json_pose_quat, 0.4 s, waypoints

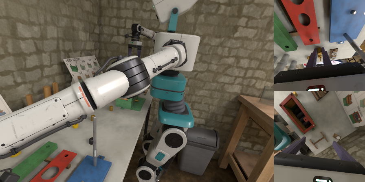R 320 -265 272, 0 0 -100, 68 -73 0, 122. L 380 846 21, 3 50 -87, -100 6 0, 21. Base. Camera 99 820 430, 14 -93 -34, -98 -19 10
{"right": {"position": [0.320, -0.265, 0.272], "rotation": [0.000, 0.931, 0.365, 0.001], "gripper": 0.122}, "left": {"position": [0.380, 0.846, 0.021], "rotation": [0.188, -0.664, 0.702, 0.176], "gripper": 0.021}, "base": [0.000, 0.000, 0.000]}

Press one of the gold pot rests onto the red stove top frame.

{"left": {"position": [0.379, 0.835, 0.054], "rotation": [0.187, -0.673, 0.693, 0.180], "gripper": 0.000}}
